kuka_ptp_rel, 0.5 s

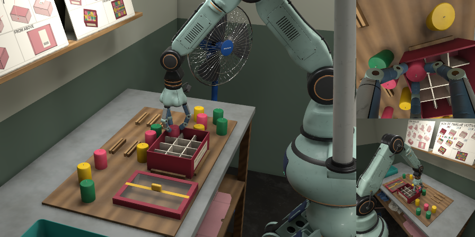R joints -6 28 106 -1 39 -128, 462 47 97, -1 0 -100, -70 71 1, 36, tips 0 -25 146, 23 13 146, -23 13 146. Torso joints 270. Base. Camera -13 1304 776, 31 -85 -44, -94 -34 0

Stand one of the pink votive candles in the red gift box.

PTP_REL {A1 0.01, A2 0.05, A3 -0.02, A4 0.01, A5 -0.03, A6 -0.02}
GRIP(41.9)
SET_thumb({thumb_x 0.0, thumb_y -15.3, thumb_z 4.6})
SET_index({index_x 17.1, index_y 9.9, index_z 6.7})
SET_middle({middle_x -17.6, middle_y 10.2, middle_z 6.5})
